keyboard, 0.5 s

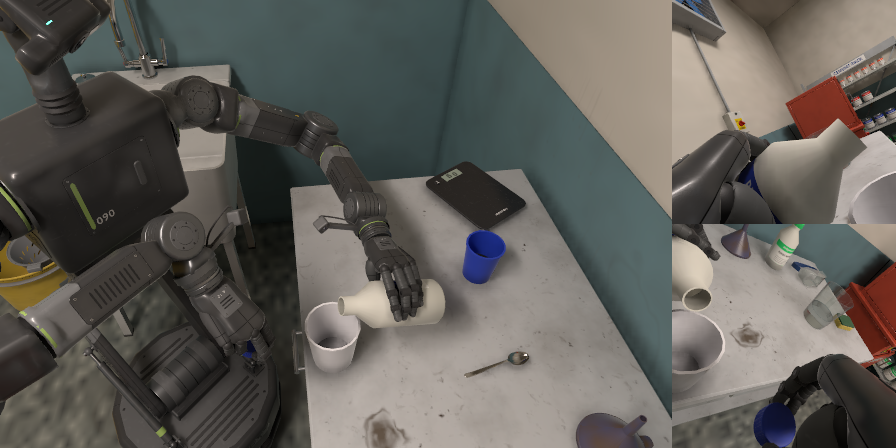R -143 702 403, 0 100 1, 77 1 -63, 33, tips 15 22 124, 24 71 126, 6 70 125, -10 43 56, -22 41 51. L 93 741 489, 9 66 -75, -30 73 61, 74, tips 15 -5 124, 20 -100 126, 4 -88 126, -13 -89 122, -28 -92 108. Camera 880, 0 72 69, 100 0 0

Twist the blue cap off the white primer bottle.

R> x14 L> d2 r2 i2 l10 x16 thumb 2 -2 -1 index -1 10 1 ring 1 1 -1 little 0 4 1
